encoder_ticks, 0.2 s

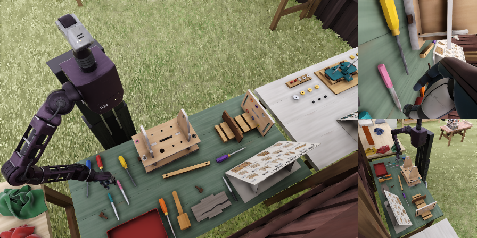R joints 40 66 -119 106 -83 -34 82, 298 -215 78, 64 -6 -76, 15 99 5, 14, tips 12 20 104, 13 58 105, 5 36 62, -8 34 56, -18 33 50. Torso joints 874. Base. Camera 742 -138 1300, -37 33 -87, 65 76 1
2503,2801,695,3258,1106,1662,2986,14,12,20,104,13,58,105,5,36,62,-8,34,56,-18,33,50,874,0,0,2048

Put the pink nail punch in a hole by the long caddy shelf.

2491,2779,698,3243,1118,1652,2977,14,13,21,104,12,58,105,5,36,62,-8,34,56,-18,33,50,874,0,0,2048
